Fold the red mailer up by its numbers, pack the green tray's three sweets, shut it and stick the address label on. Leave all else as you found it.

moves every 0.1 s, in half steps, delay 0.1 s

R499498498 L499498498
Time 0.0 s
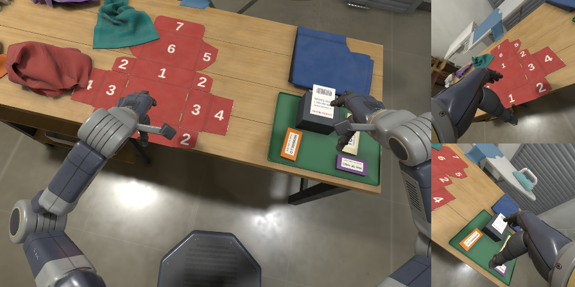C571 R579641314500600500507500600096t515488623i521606624m504606625r487607622l472604602e622635242 L459658319500600500493500400096t515512623i521394624m504394625r487393622l472396602e405652256

B501503499
B504511497
B508522493
B511534489
B514543487
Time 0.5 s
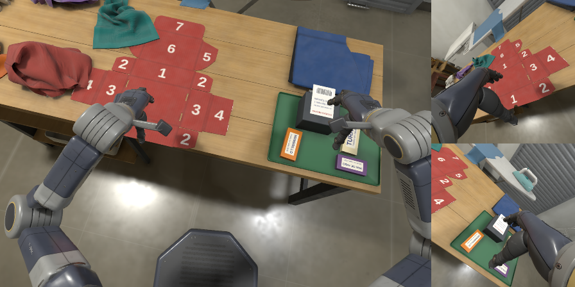C571 R572641316499600500510500600096t515488623i521606624m504606625r487607622l472604602e615634243 L453657325500600500490500400096t515512623i521394624m504394625r487393622l472396602e398652261

L493502499 B518551485
B520556483
B521559481
B521561481
B521561481
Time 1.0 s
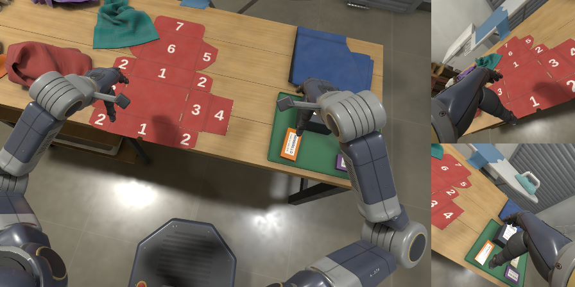C571 R552641325500600500515500599096t515488623i521606624m504606625r487607622l472604602e589634249 L433658340500600500484500401096t515512623i521394624m504394625r487393622l472396602e374652281

B520558482
B519553483
R503500497 B516546485
B513538488
B510529491
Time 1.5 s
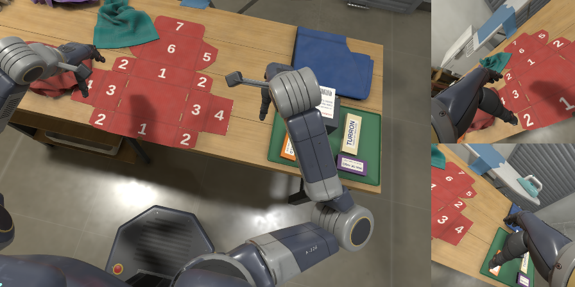C571 R532641334500600500521500598096t515488623i521606624m504606625r487607622l472604602e566635256 L415658356500600499479499402096t515512623i521394624m504394625r487393622l472396602e353652301

B506518494
B502507498
hold
hold
hold
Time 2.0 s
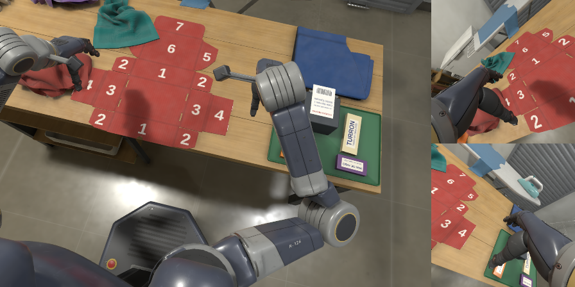C571 R530641335500600500522500597096t515488623i521606624m504606625r487607622l472604602e562635257 L413657358500600500477500403096t515512623i521394624m504394625r487393622l472396602e350652304

hold
hold
hold
hold
hold
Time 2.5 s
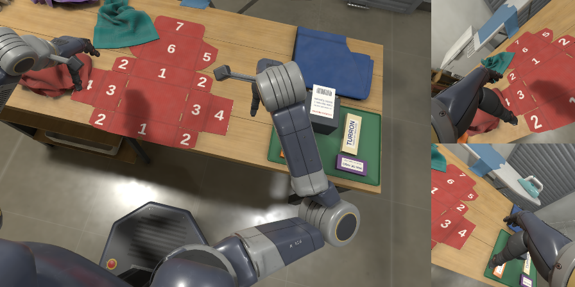C571 R530641335500600500522500597096t515488623i521606624m504606625r487607622l472604602e562635257 L413658359500600500478500403096t515512623i521394624m504394625r487393622l472396602e350652304

Rt505503501i500503499
Rt534524502i501513494m500508499r500503499
Rt557554489i503522488m500522494r499512496l498504497
Rt552579468i505531477m500535486r497525488l494507495
Rt514587454m500531484r496527484l491513489
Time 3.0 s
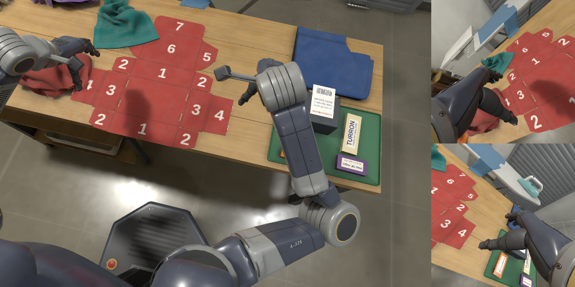C571 R530641335500600500522500597075t573538613i524627613m504629619r486620617l470606601e562635257 L413658359500600500478500403096t515512623i521394624m504394625r487393622l472396602e350652304

Rt485565462m501521486r497519487l491515486
Rm501512489r498510491l494511489
Rt485512495i501505495r499507492
Rt493504498r499506494l498504495
R478514501503496501500l498505494 L502504508499500494500t500492501i500508501m500508500r500508500l500506503
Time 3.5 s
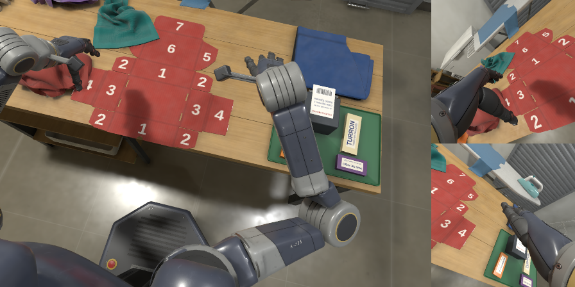C571 R530641335500600500522500597029t557603575i526641601m505653602r483644599l462618591e562635257 L413658359500600500478500403096t515512623i521394624m504394625r487393622l472396602e350652304

R443542504508486498500i500503496 L507514525496500482500t500489501i500512501m500512500r500512500l500509505
R418562509513480499500r500501499 L511520539493500475500t500488501i500513501m500512500r500512500
R412568510513480499500i500504495r500502498e478556501 L512522545494500472500t500488500i500511500m500512500r500512500l501506503
R411568508513480499500i501504495e477552502 L513522542495500474500t500498500i500500499m500501500r500506500l501505502
R413568507513480500500e474552501 L512522541495500474500t500489500i500505500m500503500r500506500l500507502
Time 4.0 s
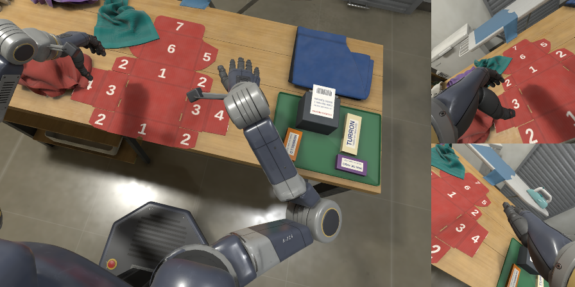C571 R510656338500600509506491599029t556604574i527644597m505653602r482646597l460621588e557647258 L417663369521598494477499403071t515496624i521411625m504410625r488411622l472407608e353658302

R413568507513478500500e471552500 L513522542496500471500t500496500i500503500m500504500l500502501
R413566507513478500500i500502497e468550502 L513522542496498471500t500496500i500506500m500505500r500504500l500504500
R411568508513480500500e465550501 L515524542494498472500t500499500m500505500
R412568510513480499500e464546503 L515524542495500474500t500487499i500507500
R414568509513480499500e463544502 L515524542495500474500t500499500i500501500
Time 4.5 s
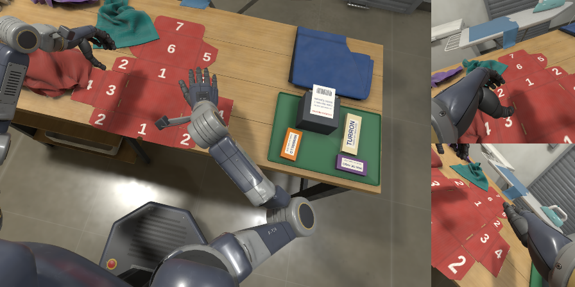C571 R486675341497598521487479597029t556604574i527644597m505653602r482646597l460621588e548661258 L421669381546588489477499403057t515488624i521417625m504415625r488415622l473414609e358663302

R416568508513480500500i500502497e462542500 L512524541494500472500i500499500
R416568508515480500500e462540500 L514522540494500472500t500506500
R414568509515480500500i500502498e461536501 L515522542495498474500
R414568509513480500500l501500500 L517524541495498474500
R416568508513478500500i500502497l501500500 L515526542496500473500
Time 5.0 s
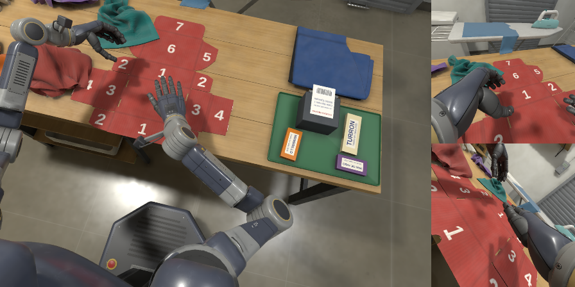C571 R462694344493594532469467589030t556604574i527645596m505653602r482646597l460621588e537671259 L426675393567573484477499403059t515490624i521416625m504416625r488415622l473414609e364664304

R417566507513480499500i500500499 L514524540495500474500
R424560507511482499500i500499501l499500500 L514520535495498476500
R441546505509486500500i500498502l499503496 L513516527495498480500
R469526503507492501500 L507508515497500488500
R487510501 L503500505500500496500
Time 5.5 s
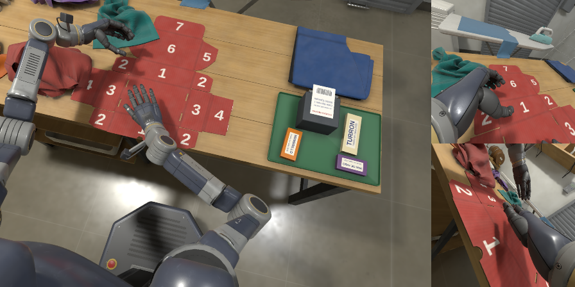C571 R444708346488591539456460580029t556604574i527643597m505653602r482646597l461621588e527677260 L429680402580557481477499403060t515490624i521416625m504416625r488415622l473414609e371662309

hold
hold
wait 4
R503498497 L502496495
hold
R501498497 L500498496
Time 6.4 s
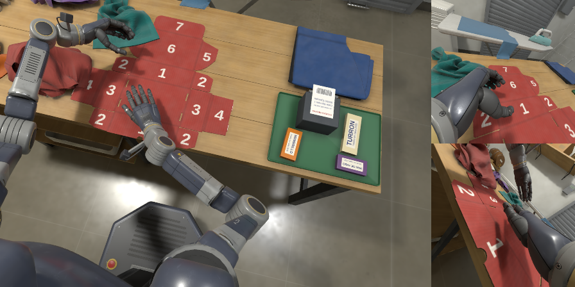C571 R444708346488591539456459580029t556604574i527643597m505653602r482646597l461621588e527678259 L430680401580557481477500403060t515490624i521416625m504416625r488415622l473414609e371662309

hold
hold
R504530500500498500500e501502497
R506558504e495508489
R505554502502498499500e490512487
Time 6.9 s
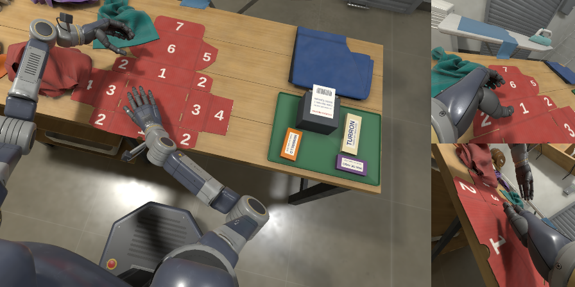C571 R444715346487591539455460580029t556604574i527643597m505653602r482646597l461621588e526678258 L429680401580557481477500403060t515490624i521416625m504416625r488415622l473414609e371662309

R502536499
R501526497500500500500
R501522497t499500501
R501520497
R506518495t499499502m500499502
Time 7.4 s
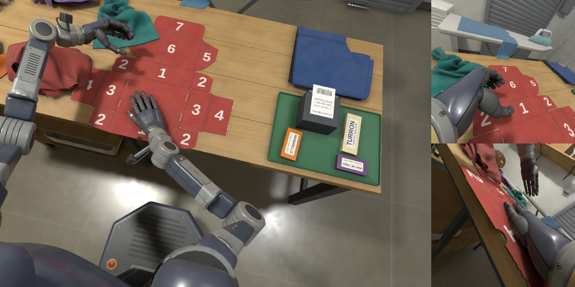C571 R444720346486590541455457579029t554605572i526645595m504654600r482646597l461621588e524681255 L429679401580557482477500403060t515490624i521416625m504416625r488415622l473414609e371662309

R520518477t500499503
R536518455i501498503m500498503l499502497
R545518440t501498504i502498503l499502497
R547516439t502497504i502497504m500497504r500499501e534496440
R547516439i502496505r500499500l499502496e537490446
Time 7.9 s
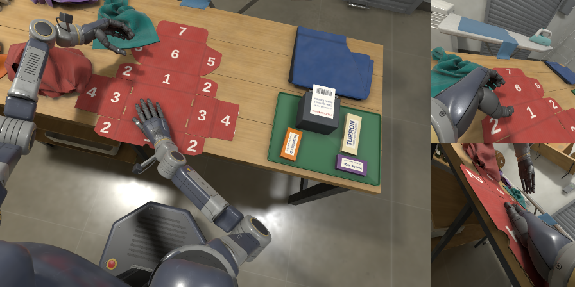C571 R452720336486590540456458579030t553606573i527645595m504655600r482646597l460621588e530681243 L429679401580557481477500403060t515490624i521416625m504416625r488415622l473414609e371662309

R546518441t502497504m500496504r500499501e539484447
R546518441t503496504m500495506r500500499l500502497e538480449
R547518439t504496504m500496504l500499500e538478449
R546518441m500497502r499501498e535476451
R542518448t504496504l500502497e528476456
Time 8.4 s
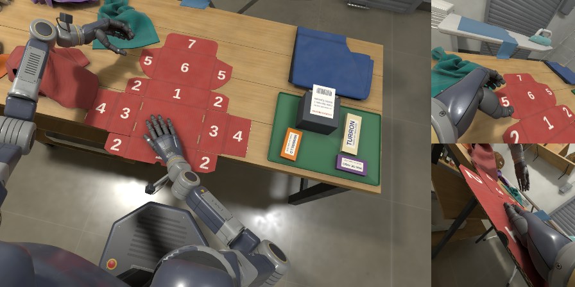C571 R463719320485590541456456578029t554605574i528644596m505653603r483644599l461619590e540677228 L429680401580557481477500403060t515490624i521416625m504416625r488415622l473414609e371662309

R532520463t504496504m499498501r499501497l499504495e519482474
R521520479m499498501r499502497e511490491
Rt505496503i500498503m499498500r499502496e508494503
Rr498502496l500502497
Ri499498502m498495503r498502495l500499500
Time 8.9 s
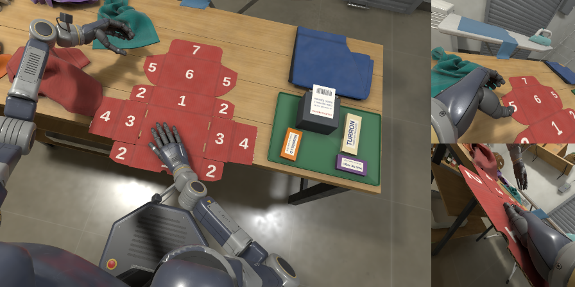C571 R465719317485590541456457579029t554605574i528645596m505653601r483645598l460621588e542674223 L429680401580557481477500403060t515490624i521416625m504416625r488415622l473414609e371662309

Rt505495504i499496504m499496502r498503494
Ri499496504r499503494l500501498
Rt504496505i499495504m499497502r501500501l499503496
Rt505496505i499495505m499498502r501498504l499503495
Rt504496505m499498503l499503495
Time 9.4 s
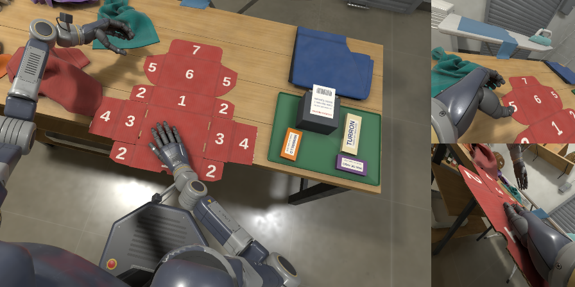C571 R465719317485590541456457579029t555605574i527644595m504653600r482647595l460621588e543674223 L429680401580557481477500403060t515490624i521416625m504416625r488415622l473414609e371662309

Rt505496504i499495505l500503495
Rt507495503m500497504l500502497
Ri499495506m500497504l500499500
Rm500497505
Rt506494505l500501499
Ri498494506m500496505l499502497
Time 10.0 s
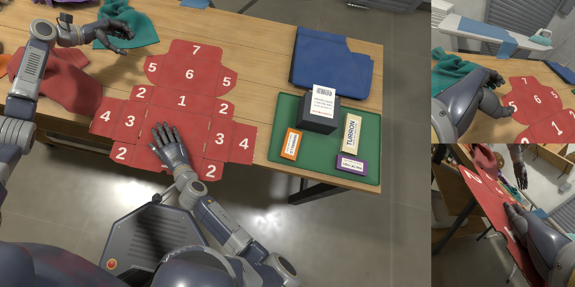C571 R466719317485590541456457579029t555604574i527644596m504653601r482645597l461620589e542674223 L429680401580557481477500403060t515490624i521416625m504416625r488415622l473414609e371662309

Ri498494506m500496505
Rt505495505i498494506l499502497
Rt506495505i498494507
Rm499497504 L483504477503500512500
L461510448508498527500
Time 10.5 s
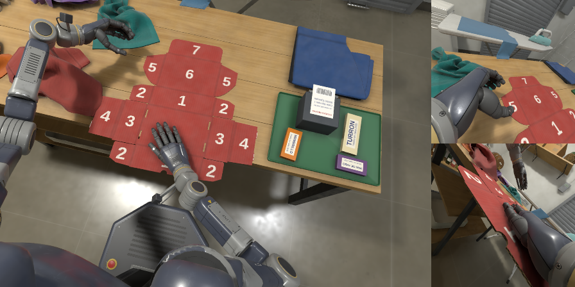C571 R465719317484590541456456578029t556604574i527643597m504653603r482645597l460620588e542674222 L428680400578560482477500403060t515490624i521416625m504416625r488415622l473414609e370663308

Rt506494505i498495506 L447514428511498534500e447538438
Rm500498502 L445516424512500536500e453534436
L446518426512500536500e463530438
Rt507494504i499496505 L447518428510500537500
L446518426511500539500
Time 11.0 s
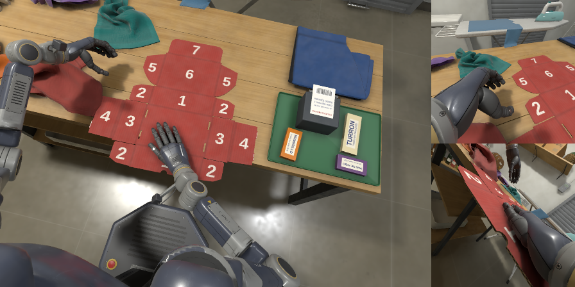C571 R465719317484590541456456578030t556604574i527644597m504653602r482645597l460621588e542674222 L411686378551586492479504402060t515490624i521416625m504416625r488415622l473414609e359673290

Rt506495504 L446518426511500539500
Rt508494504i498495505 L448524429511500534500
L454530438510500531500
Rt505495504 L467536453506500522500
Ri498496504 L479542470501502511500
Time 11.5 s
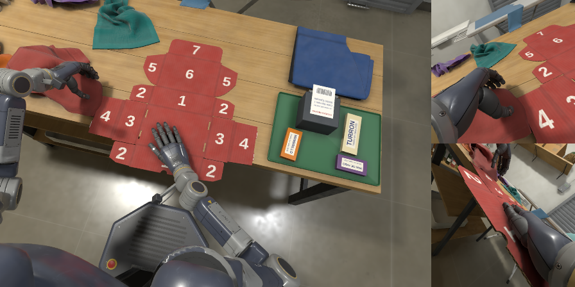C571 R466719317484590541456456579030t556604574i527644597m504653602r482645597l460621588e542674223 L399693363528596501479507403060t515490624i521416625m504416625r488415622l473414609e360682272

Rt506494504i498495505 L487546482e514516467
Rt507494504 L491546486e514514469
Rt509493503 L486534502e504504489
Rt503496505m500498502 L477514526
Rt501497505l500502497 L470508540t497500500
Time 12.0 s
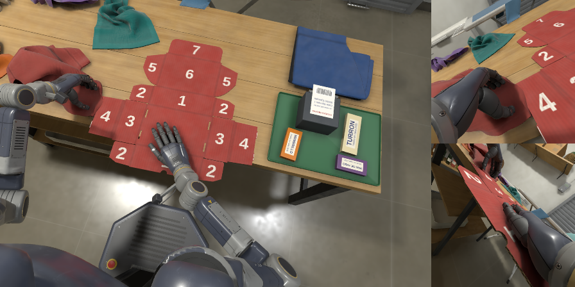C571 R466719317484590541456457579031t556603574i527644596m505654602r482645597l460621588e542674223 L395702363527596500477506403060t520492624i521416625m504417625r488417621l473414609e361684268

Rt499498505i498494505 L464506547t494499500
R507520497497502493500t504496504m500497503 L461506549t492498500m499498500r498496500
R507520497497504493500t502497504i499494506 L463506548t492498500m499497500r498495501
R507520497497506493500t501497505i499496505 L464506547t493497500r497494501
R507518497496506491500t499497505 L463506548t493497500i500499500r497492501
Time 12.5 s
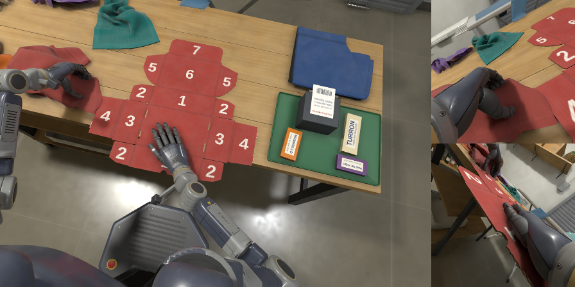C571 R465719316485590542458456579030t555604574i526644596m504654601r482645597l461621588e541675221 L387701374527596500477506403061t516493624i521417625m504417625r489418621l473414609e356678277

R507518497496506491500t498498505i499495506 L476484538t494496500i500499500
R507520497t497498505i499494507 L489452525m500496501r497492501l499499500
R509520496495504494500 L512432516498500496500t500499500m500498501e482470533
Rt497498504i500494506m500497503 L530432517498500490500t504501500m500501500r500501500e486468537
L548450524495500480500r501504500
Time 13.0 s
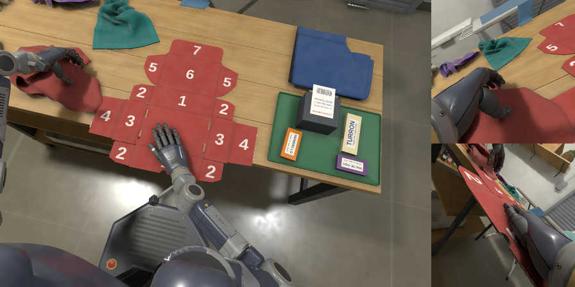C571 R465719316486590542459456580029t553604575i525644597m504653602r482645597l461621588e539676220 L387690381529596499478506403060t512489624i521416625m504414626r486411622l472413609e351671286

Ri501494506 L562470529492500473500t503501500
Rt499498504m501497504 L571482534490500469500r501502500
Rm501496504 L573486535489502467500
Rm500497504 L573490535489502467500
Rt498498504i501494506 L573490535489500467500
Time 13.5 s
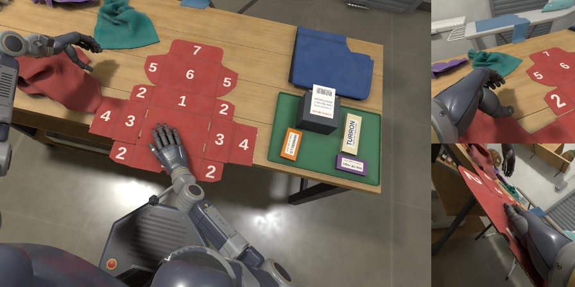C571 R465719316486590542459456580029t553604575i526643597m504653602r482645597l461621588e539676220 L406684390555583490478503403060t515490624i521416625m504415625r487415622l472413609e358667297

Rt497498504 L575490534489500467500
Rm500497503 L574488536491500467500
Rt498498504i501494507 L571490534490500469500
Rt499498504 L566492529491500471500
L549494521494500478500
